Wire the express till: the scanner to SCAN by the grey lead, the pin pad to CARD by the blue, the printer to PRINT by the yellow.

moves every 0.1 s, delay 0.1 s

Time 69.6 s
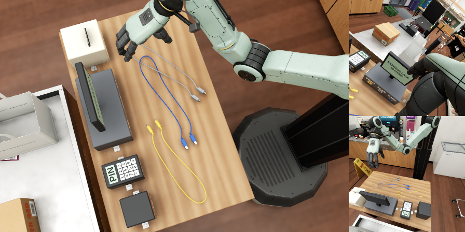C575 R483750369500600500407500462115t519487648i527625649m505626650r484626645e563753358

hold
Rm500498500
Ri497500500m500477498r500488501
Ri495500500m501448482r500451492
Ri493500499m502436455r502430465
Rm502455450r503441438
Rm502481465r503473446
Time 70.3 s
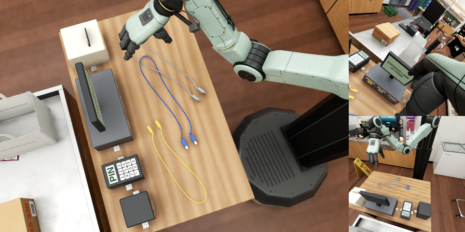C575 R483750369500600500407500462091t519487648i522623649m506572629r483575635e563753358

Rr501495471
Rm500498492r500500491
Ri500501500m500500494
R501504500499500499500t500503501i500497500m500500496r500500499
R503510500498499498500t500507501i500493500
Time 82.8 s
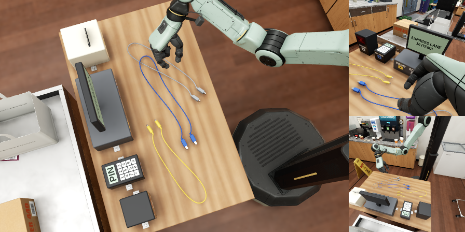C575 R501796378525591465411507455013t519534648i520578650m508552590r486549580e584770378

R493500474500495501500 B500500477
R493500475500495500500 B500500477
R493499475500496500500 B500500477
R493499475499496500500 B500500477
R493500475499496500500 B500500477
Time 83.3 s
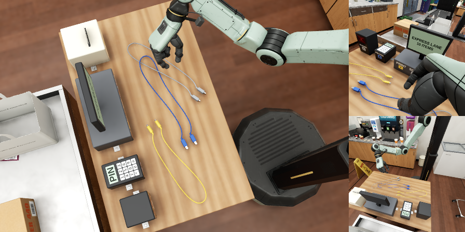C575 R501796378525591466411507454013t519534648i520578650m508552590r486549580e585769378

R493500475500496500500 B500500478
R493500475500495500500 B500500478
R493499475500495500500 B500500478
R493499476500496501500 B500500478
R494500477500496501500 B500500479
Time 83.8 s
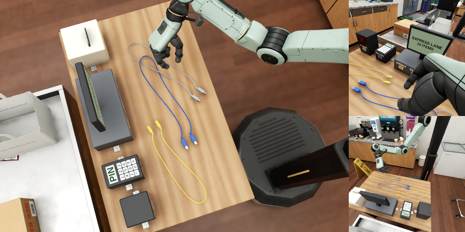C575 R501796377525591466411507454013t519534648i520578650m508552590r486549580e585768379

R494500476500496500500 B500500479
R493500476500496500500 B500500479
R494500477499496500500 B500500480
R494500478499496500500 B500500480
R494500478500496500500 B500500480
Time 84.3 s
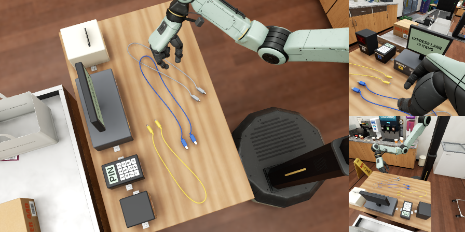C575 R501796377525591466411507454013t519534648i520578650m508552590r486549580e586768379

R494500478500496500500 B500500480
R494499478500496500500 B500500481
R494499478500496500500 B500500481
R494500479500496500500 B500500482
R494500479500497500500 B500500482
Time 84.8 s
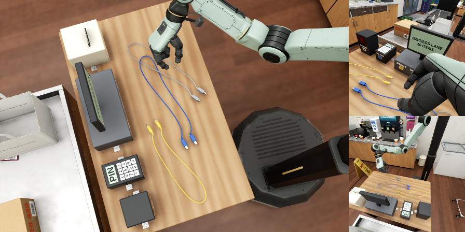C575 R501796377525591466412507454013t519534648i520578650m508552590r486549580e586767379

R494500480500497501500 B500500482
R495500480500496501500 B500500482
R495500481500496500500 B500500483
R495499481500497500500 B500500483
R495500481499497500500 B500500483
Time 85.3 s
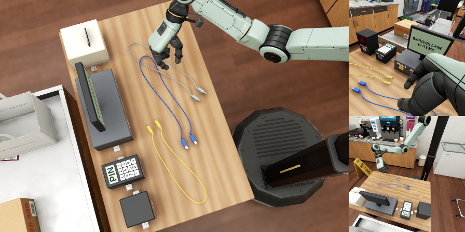C575 R500796377525591466412507454013t519534648i520578650m508552590r486549580e586766379

R495500481499497500500 B500500484
R495500482500497500500 B500500484
R495500482500497500500 B500500484
R496500483500497500500 B500500485
R496499483500497500500 B500500486
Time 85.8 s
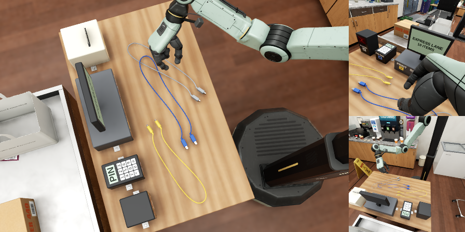C575 R500796376525591466412507454013t519534648i520578650m508552590r486549580e587765379

R495499483500497500500 B500500486
R495500484500497500500 B500500486
R496500484500497500500 B500500486
R496500485500497500500 B500500487
R496500486500498501500 B500500487
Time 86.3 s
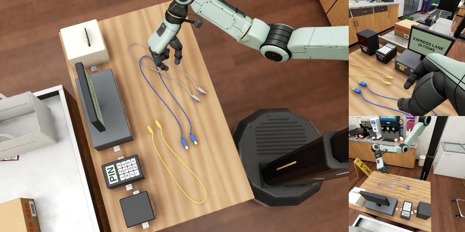C575 R500796376525591466412507453013t519534648i520578650m508552590r486549580e587764379

R496500486500498501500 B500500488
R497500486500497500500 B500500488
R497499486500497500500 B500500489
R497500486500498500500 B500500489
R497500487500498500500 B500500490
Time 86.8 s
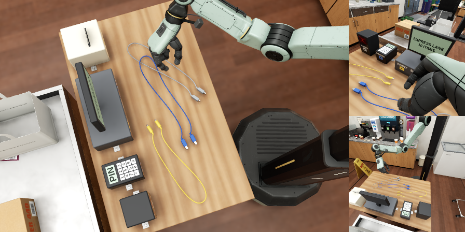C575 R500796375525591466412507453013t519534648i520578650m508552590r486549580e587763379

R497500489500498500500 B500500490
R497499489500498500500 B500500490
R497500489499498500500 B500500490
R497500489499498500500 B500500491
R497500489500498500500 B500500492
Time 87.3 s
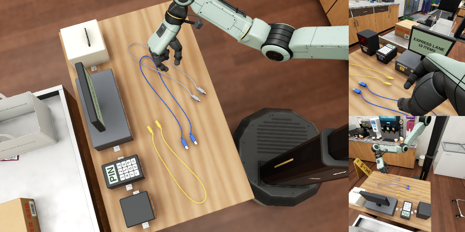C575 R500796375525591466412507453013t519534648i520578650m508552590r486549580e587763379

R497499490 B500500493
R498499491500499500500 B500500493
R498499492500498500500 B500500493
R498500493 B500500493
R498500492500499500500 B500500494
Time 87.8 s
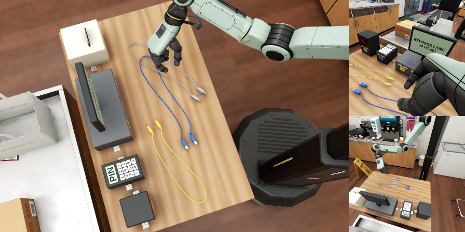C575 R500796374525591466412507453013t519534648i520578650m508552590r486549580e587762379

R499500492500499500500 B500500494
R499500493500498500500 B500500495
R499500495 B500500495
R498500495 B500500496
R498500495500499500500 B500500496
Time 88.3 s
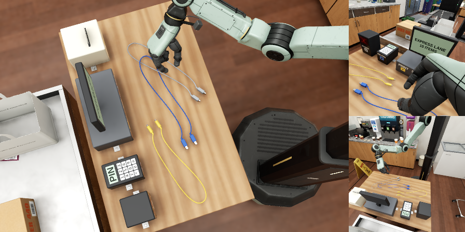C575 R500796374526590466412507452013t519534648i520578650m508552590r486549580e587761379

R499500494 B500500497
R499500495 B500500498
R499500496 B500500498
R500499498500499501500
R500499498 B500500499
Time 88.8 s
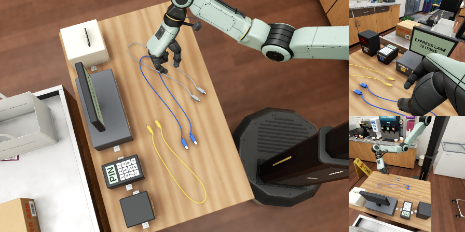C575 R499796373526590466412507452013t519534648i520578650m508552590r486549580e587761378

R500500498
R499500496
R498500493500499500500
R498500492
R499500495500499500500 B501500502
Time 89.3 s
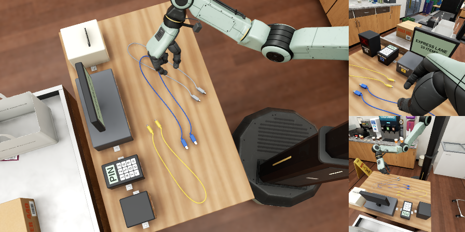C575 R499796371525591466413506451013t519534648i520578650m508552590r486549580e587761378

R500500498 B502500504
B502500505
B502500505
R501500501500501500500 B503500506
R502500501 B503500507
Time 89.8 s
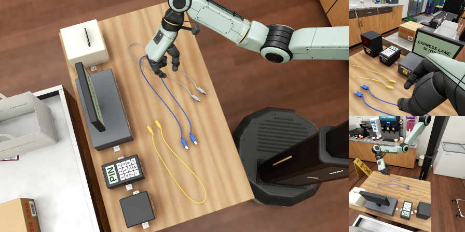C575 R498796369526591467414506449013t519534648i520578650m508552590r486549580e586761377

R502500503500501500500 B503500508
R502499504500502500500 B504500509
R502499504 B505500509
R502500505500501500500 B505500510
R502500506500502500500 B505500511
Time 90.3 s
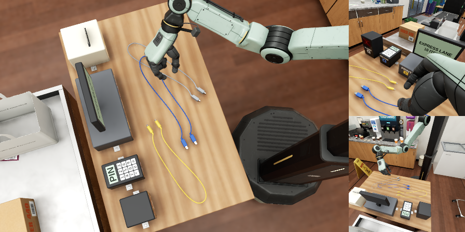C575 R498796367526591467414506449013t519534648i520578650m508552590r486549580e586762377

R502500505500502500500 B505500512
R502500506500502500500 B505500513
R503500506500502499500 B506500513
R503500507500503500500 B507500514
R503500508500503500500 B507500515
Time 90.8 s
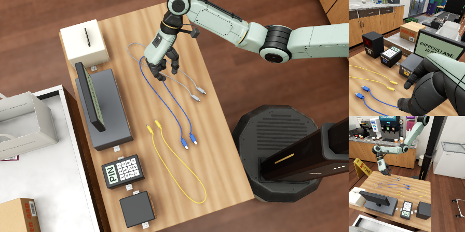C575 R498796366527591467415507448013t519534648i520578650m508552590r486549580e585764378

R504500508500503500500 B507500516
R504500508500503500500 B507500516
R504500509500503500500 B508500517
R504500510500503500500 B508500518
R504500510500503500500 B508500518
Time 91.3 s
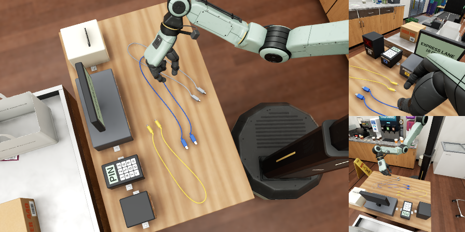C575 R498796365527591467415506448013t519534648i520578650m508552590r486549580e586766379

R504500511500503500500 B509500519
R504500511500503500500 B509500520
R504499511500503500500 B509500520
R504500511500504499500 B509500520
R505500512500504499500 B510500521
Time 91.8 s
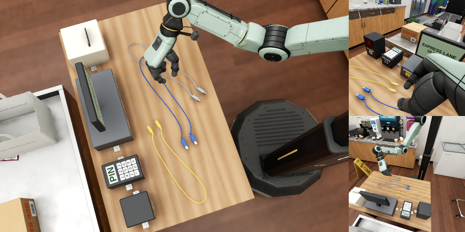C575 R498796364527591468415506447013t519534648i520578650m508552590r486549580e585768381

R505500513500504500500 B510500522
R505500513500504500500 B510500522
R505500513500504500500 B510500523
R505500513500504500500 B511500523
R505500513500504500500 B511500523
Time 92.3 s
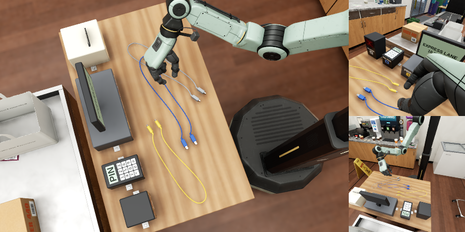C575 R498796363527591468415507447013t519534648i520578650m508552590r486549580e585771383

R505500514500504500500 B511500524
R505500515500505500500 B511500524
R505500514500505500500 B511500524
R505499515500504500500 B511500524
R505500515500504500500 B511500525
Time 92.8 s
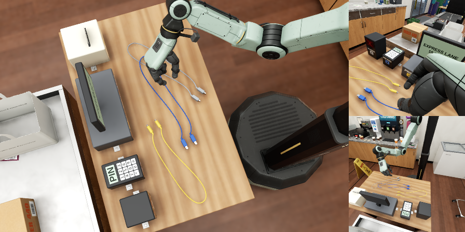C575 R498796362527591468416506447013t519534648i520578650m508552590r486549580e585774386

R505500515500505500500 B511500525
R506500515500505499500 B511500525
R506500515500505500500 B512500525
R506501515500505500500 B512500525
R505500516500504500500 B511500526
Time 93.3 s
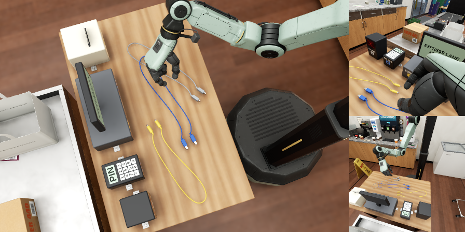C575 R498796362527591467416506447013t519534648i520578650m508552590r486549580e584777388

R505499516500504500500 B511500526
R505500516501505499500 B512500525
R505500516501505499500 B512500525
R505500517500505500500 B511500525
R505500517500505500500 B511500525
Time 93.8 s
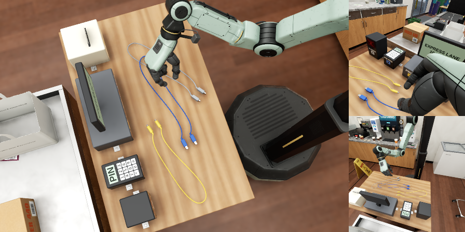C575 R499796361528591468416507446013t519534648i520578650m508552590r486549580e583780390

R506500515500505500500 B511500525
R506500515500504500500 B511500525
R505500516500504500500 B511500524
R504500516500505500500 B512500524
R505500516500505500500 B511500524
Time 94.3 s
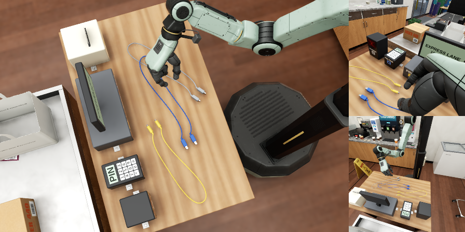C575 R499796361527591468416506446013t519534648i520578650m508552590r486549580e583783393

R505500516500504500500 B511500523
R505500515500504499500 B510500523
R505500515500505499500 B510500523
R505500515501505500500 B510500522
R505500515501504500500 B511500521
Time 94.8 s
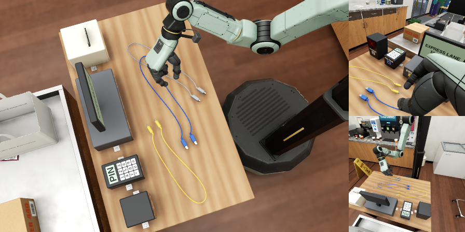C575 R499796361528590467416506446013t519534648i520578650m508552590r486549580e582785395

R504500514500504500500 B510500521
R504500514500504500500 B509500521
R504500513500504500500 B509500521
R504500513500504500500 B509500520
R504500513500504500500 B509500519
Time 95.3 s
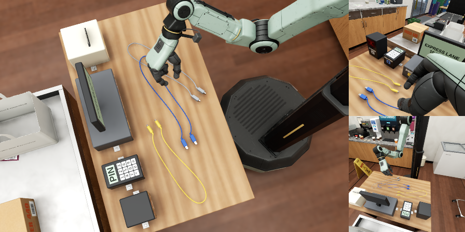C575 R499796362527591468416506446013t519534648i520578650m508552590r486549580e581787397

R504500514500504500500 B509500518
R503500514500503500500 B509500518
R503500512500503499500 B508500517
R504500511500503499500 B507500517
R504500511500504500500 B507500516
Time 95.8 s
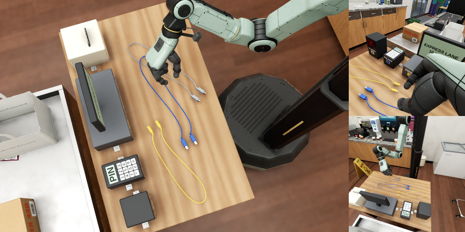C575 R499796363528591468416506446013t519534648i520578650m508552590r486549580e580789399

R503500511500503500500 B507500515
R503500511500503500500 B507500514
R502500511500503500500 B506500513
R502500510501503500500 B506500513
R503500508501502500500 B506500512
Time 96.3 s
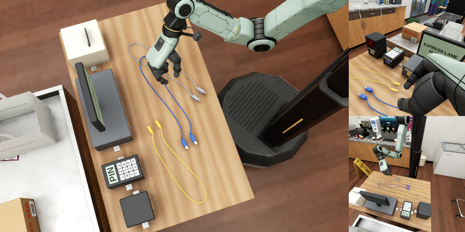C575 R499796363527590467415506447013t519534648i520578650m508552590r486549580e580790400

R503500508500502500500 B505500511
R502500509500503500500 B505500510
R502500508 B505500510
R502500507500502500500 B504500509
R501500507 B503500508
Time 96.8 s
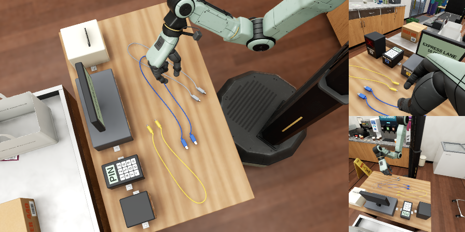C575 R500796364527591468415506447013t519534648i520578650m508552590r486549580e579791401

R501500506500502500500 B503500506
R501500506 B503500506
R501500505500501500500 B503500505
R500500504500501500500 B502500504
R500500504 B501500503
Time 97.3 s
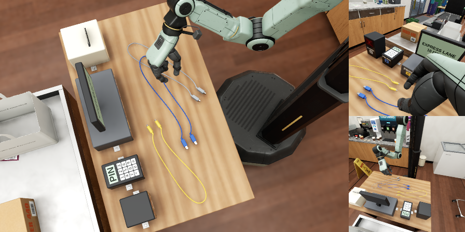C575 R499796365527591467415506448013t519534648i520578650m508552590r486549580e579792402

R501499503500501500500 B501500503
R501499502
R500500503500501500500
R499500503
R500500502
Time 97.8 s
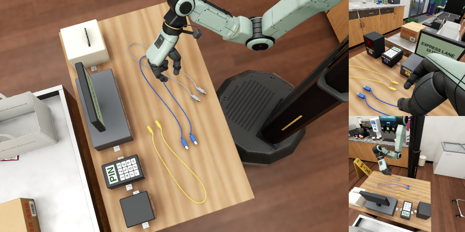C575 R499796366526591467414506449013t519534648i520578650m508552590r486549580e579792402

hold
hold
hold
R501506501499499499500
R503513502497498497500
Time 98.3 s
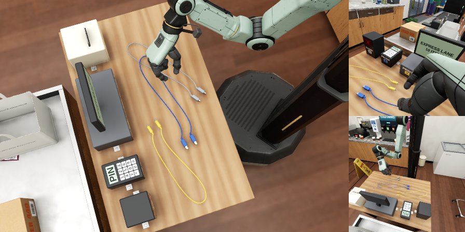C575 R499796366526591467414506449013t519534648i520578650m508552590r486549580e579792402

R506523504495497495500
R509532506494496494500
R511541507492496492500
R513548507490496491500
R515551506489497492500
